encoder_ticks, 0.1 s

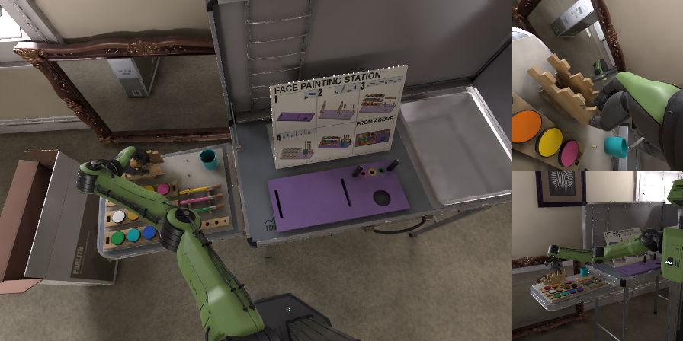R joints 36 60 47 -94 41, 327 -750 829, -47 3 -88, -4 -100 -1, 16, tips 15 31 125, 24 62 125, 6 62 125, -10 40 67. Torso joints 564. Base. Camera 23 -269 1691, -7 -40 -91, -98 22 -2
2461,2729,2578,973,2511,16,15,31,125,24,62,125,6,62,125,-10,40,67,564,0,0,2048

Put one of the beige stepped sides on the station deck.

2458,2725,2575,979,2515,16,15,31,125,24,63,125,6,62,125,-10,41,66,564,0,0,2048
